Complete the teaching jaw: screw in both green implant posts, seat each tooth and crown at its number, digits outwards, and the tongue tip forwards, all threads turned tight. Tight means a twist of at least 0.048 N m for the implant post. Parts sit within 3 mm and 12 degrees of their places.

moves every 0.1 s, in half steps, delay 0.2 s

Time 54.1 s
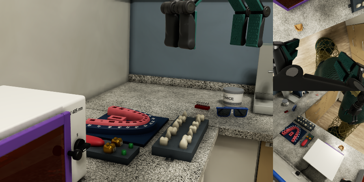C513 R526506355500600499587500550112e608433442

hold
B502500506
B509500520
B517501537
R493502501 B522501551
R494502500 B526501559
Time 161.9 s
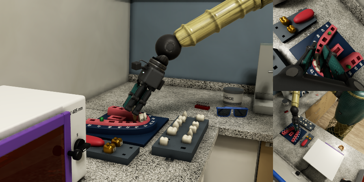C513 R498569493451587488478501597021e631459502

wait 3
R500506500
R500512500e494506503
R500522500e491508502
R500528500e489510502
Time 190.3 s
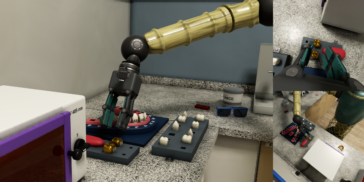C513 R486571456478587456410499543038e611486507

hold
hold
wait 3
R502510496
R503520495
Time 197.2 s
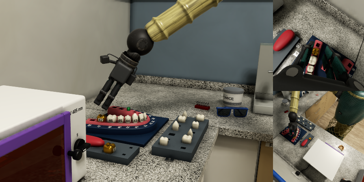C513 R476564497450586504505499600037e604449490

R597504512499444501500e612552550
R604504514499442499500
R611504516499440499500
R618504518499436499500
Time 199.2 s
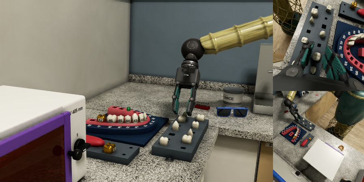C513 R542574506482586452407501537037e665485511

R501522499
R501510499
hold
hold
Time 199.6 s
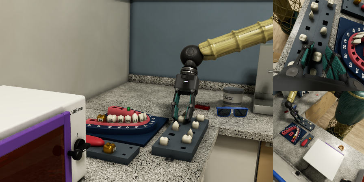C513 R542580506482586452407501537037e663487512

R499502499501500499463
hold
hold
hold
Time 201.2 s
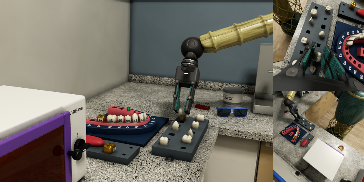C513 R542570506481586453408501539026e665483510

R387474485499554501500
R375490483501562501500
R372498483501564501500
R372498483501564501500e399440475
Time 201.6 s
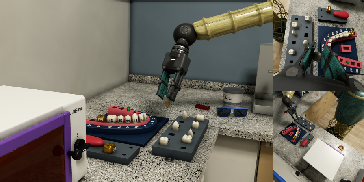C513 R524559504469586460422502563026e656475509

R378498483501562501500
R385500485501558501500
R390498488503556503500e381432445
R394500487504554502500e385452447
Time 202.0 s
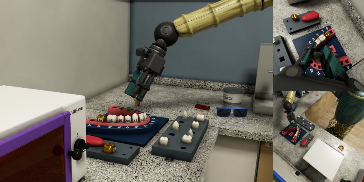C513 R497559501455587478459501591026e634462504

R399506486503552500500e381460443
R406518488501548501500e374458428
R418530490501542501500
R447538491501528501500
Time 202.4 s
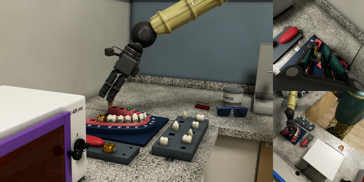C513 R474559499450587499498500600026e608451493

R476540497503514500500
R496530504
R500514503
hold
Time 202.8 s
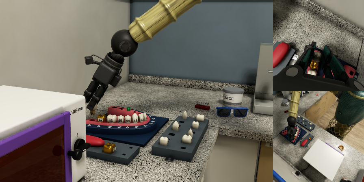C513 R461567497451586511520499598026e588447480

R500502497
hold
hold
hold
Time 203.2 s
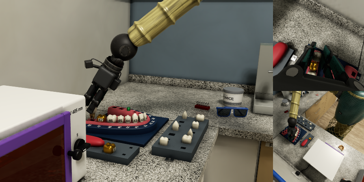C513 R461569497451586511520499598026e586447479

hold
hold
hold
hold
R499510499503500495500
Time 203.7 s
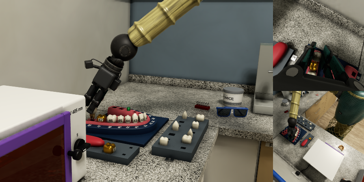C513 R461569497451586511520499598026e586447479

R499522499505500490500
R499524499503500492500
R499516499
R500508497
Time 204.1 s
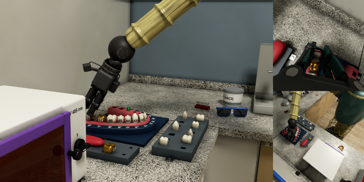C513 R461572497454588513520496598026e583448478

R497504497
R495502494
R495502497
R499502499498500504500
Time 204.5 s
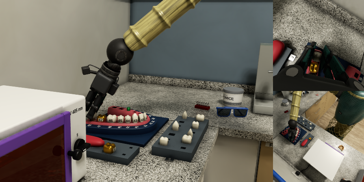C513 R461574497455588513520495598026e581449477

R503506500497500508500
R504510502494500508500
R503510500494500505500
R503506500
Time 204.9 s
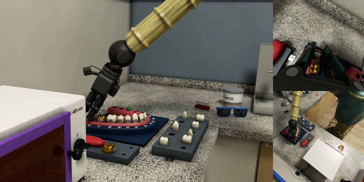C513 R461575497452587512520497598026e582449478

hold
hold
R499500499500502500510
R499500499500502500509
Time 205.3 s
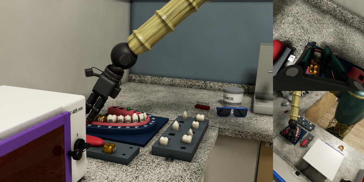C513 R461576497451586511520499598026e583450480

R499500499500500500500
hold
hold
Re509510513
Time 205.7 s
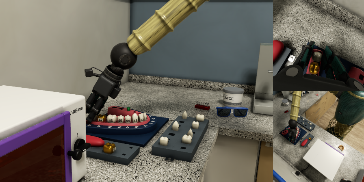C513 R461576497451586511521499598035e583450479

Re517518522
Re520520525
R500496500
R500490500
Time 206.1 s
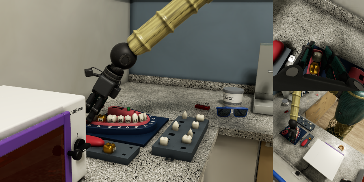C513 R461576497451586511521499598035e585452482

R499480499
R501470499
R513458496500506500500
R533446489500520500500
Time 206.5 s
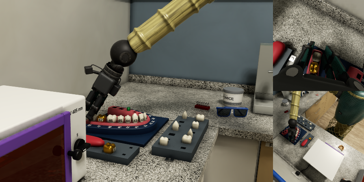C513 R461573497451586511520499598035e587453484

R552452480500532500500
R565476477500540500500
R569498478499544499500
R575504481500546497500e438422341
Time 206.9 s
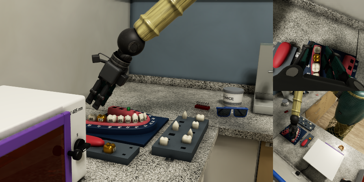C513 R470563495452586519537500593035e588437473

R586504479500552497500e441438338
R593500475500556497500e450454349
R601500472500562497500e462466365
R608504471499566499500e476476387
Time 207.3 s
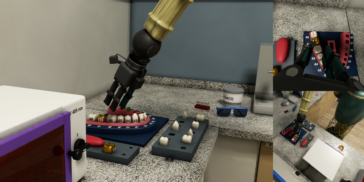C513 R487563490462586534568500574035e575420439

R615506469499570499500e501478432
R616504468500570497500e525476480
R616502468500572497500e536476508
R618504467499572499500e530480503
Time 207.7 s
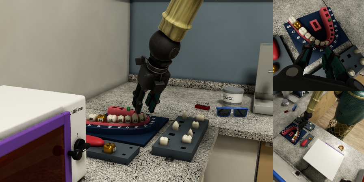C513 R510563483482586548594501533035e569413414

R614506465499570499500e524484503
R611508465499568499500e526488523
R585520475497552497500e510500526
R550536487497530497500e482516513
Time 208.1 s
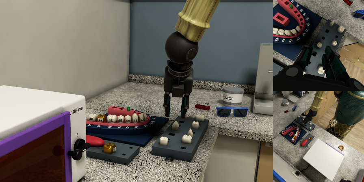C513 R535564476508586550598502481035e575408412

R519534494500514497500e473520506
R503520495e484512503
Re494506503
hold
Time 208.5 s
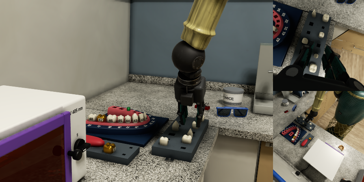C513 R544570473519586547592501462035e574410415

hold
hold
R500508503501500499489
R501516507501498499500
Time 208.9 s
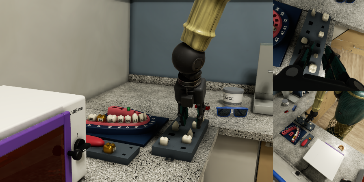C513 R544570473519586547592501462035e573411415

R500526506e478518512
R499530501e484520527
R500530500e483518520
R501522499e483516505
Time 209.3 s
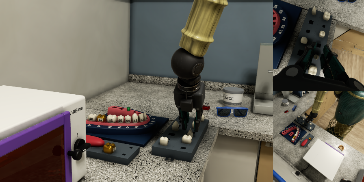C513 R544574474519586548593500462024e570413415

R500510497
hold
hold
R501500501
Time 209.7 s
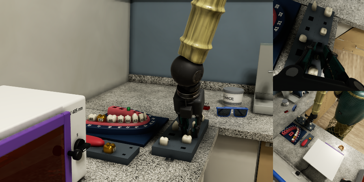C513 R544578474519586548593500462024e566417418

hold
hold
R500500500500500500476
R500500500
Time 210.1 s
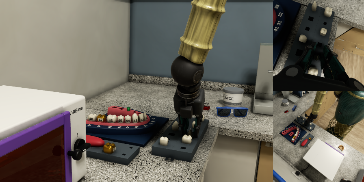C513 R544578474519586548593500462024e566417418

hold
hold
hold
hold
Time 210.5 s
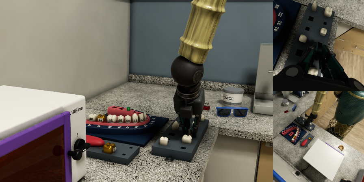C513 R544578474519586548593500462016e566417418

R500492500
R500484500
R501470499
R500456500e542470508
R494440505e559464517
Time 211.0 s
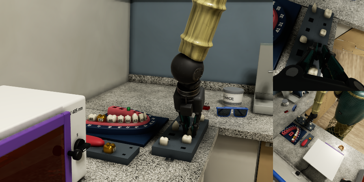C513 R544576474519586548593500462016e568415418

R485432513e565464522
R466442534500498500500e550480535
R446458554501496499500e527500548
R427478571501496499500e501520555
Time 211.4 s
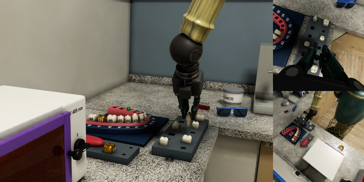C513 R542563476519586548593501463016e580408420

R418494579500494500500e484534557
R416500580501494501500e478540557
R421502579501494501500e474544552
R427514574501494501500e468548548
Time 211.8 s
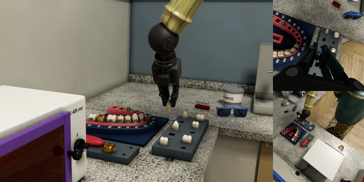C513 R527559492518586548594499466016e582411433

R436528560501494501500e464550541
R460538536e465542524
R482538516e471530510
R494526503e480516502
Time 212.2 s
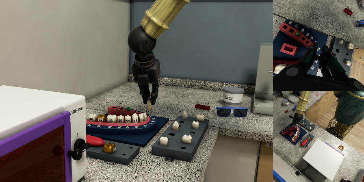C513 R512563507517586548595499469016e576422445

R499512499e492506500
Re497502500
hold
hold
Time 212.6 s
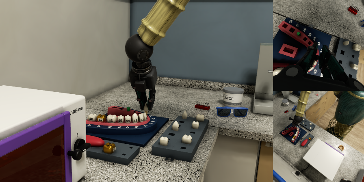C513 R511568508516586549595500469016e572426446

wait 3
R500506497
R499514496
R500522497
R500528500
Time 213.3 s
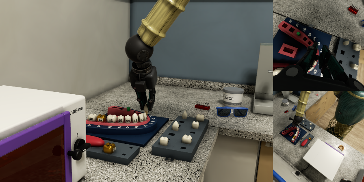C513 R511568508516586549595500469016e572426446

R500526500
R499520499e491514505
R500510497
hold
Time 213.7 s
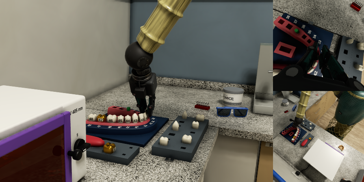C513 R511574508516586549595500469016e568429446

hold
hold
R500502500500500500510
R500502500500500500509
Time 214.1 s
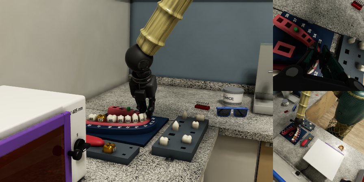C513 R511575507516586549595500469016e568430447

R500500500
hold
R500496500
R500490500
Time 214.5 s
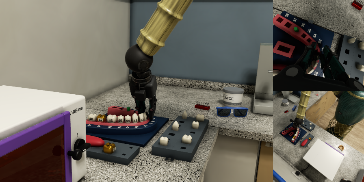C513 R511575508516586549595500469025e568430447

R500480500
R500470500
R515458505
R542448514500502500500e551462506
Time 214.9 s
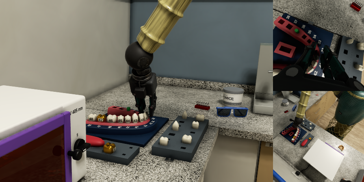C513 R511572508516586549595500469025e569429446

R575456527500506500500e563458513
R607480541500506500500e560464516
R621500548500506500500e556472517
R619506546500508500500e551480518
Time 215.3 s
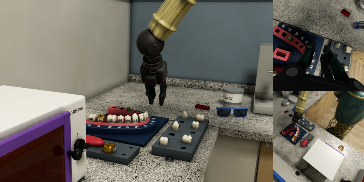C513 R523563512517586549594500467025e579421447

R596514535e533492516
R560530522500504500500
R526534509
R507522502500502497500
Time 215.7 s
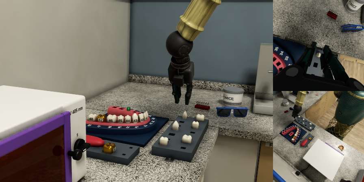C513 R546566520518586548593501463025e590417451

R500508500
hold
hold
hold
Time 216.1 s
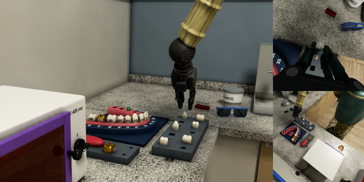C513 R548570521519586548593500462025e587419452

hold
hold
R501500499
hold
hold
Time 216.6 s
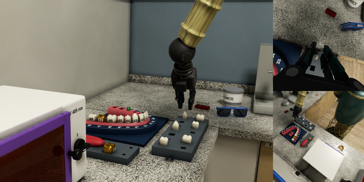C513 R548570521520586548593500462025e587419452

R500508500
R500516500
R499526499
R499532499e480520507
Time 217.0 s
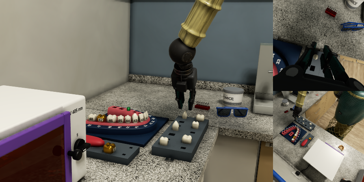C513 R548571521519586548593500462025e586420452

R499530499
R500522500
R501512499
hold
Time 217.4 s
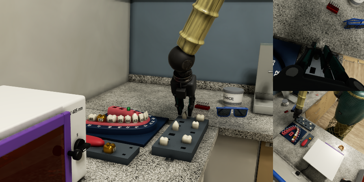C513 R548577521520586548593500462025e582423453

hold
R500498500
hold
hold
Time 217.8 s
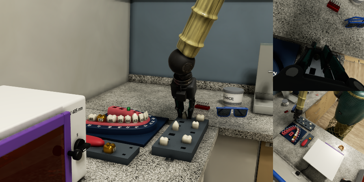C513 R548579521520586548593500462025e580424453

hold
R499498501
hold
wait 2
R501500499500500500475
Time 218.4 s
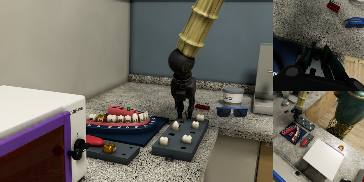C513 R548578521519586548593500462025e581424453

hold
hold
hold
hold
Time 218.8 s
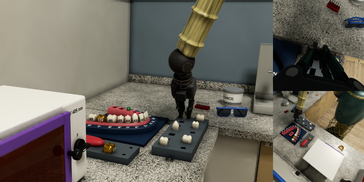C513 R548578521519586548593500462017e581424453

hold
R499492499
R499482499
R500468500
R499456499e537474499
R492440497500496500500e547466495
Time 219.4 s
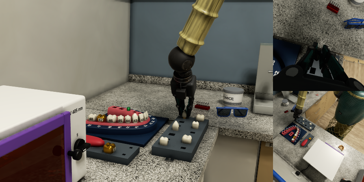C513 R548576521519586548593500462017e582423452

R479430495500490500500e547464490
R447440486500478500500e530474489
R413458478500466500500e509488492
R392480476499456499500e490502495
